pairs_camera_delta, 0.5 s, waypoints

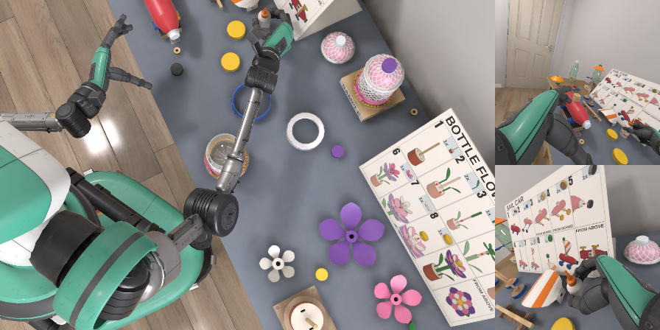R 45 -375 1413, -39 -63 67, 89 -45 9, 28, tips 15 24 125, 24 67 125, 7 68 125, -11 43 56, -22 42 51. L -250 -256 1280, 77 -31 56, 33 94 7, 96, tips 14 28 116, 25 -134 107, 4 -113 124, -13 -113 120, -28 -114 95. Base. Camera 1370, 0 -19 -98

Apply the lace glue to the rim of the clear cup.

R: position x=+0 y=+0 z=+0 grip=+16 thumb thumb_x=+0 thumb_y=-9 thumb_z=+0 index index_x=+0 index_y=+10 index_z=+0 middle middle_x=+0 middle_y=+10 middle_z=+0 ring ring_x=+1 ring_y=-2 ring_z=+2 little little_x=+1 little_y=-1 little_z=+0 | L: position x=+0 y=+0 z=+0 thumb thumb_x=+0 thumb_y=+1 thumb_z=-1 index index_x=+0 index_y=+0 index_z=+0 middle middle_x=+0 middle_y=+0 middle_z=+0 ring ring_x=+0 ring_y=+0 ring_z=+0 little little_x=+0 little_y=+0 little_z=+0 | base forward=+0 left=+0 turn_left=+0.0
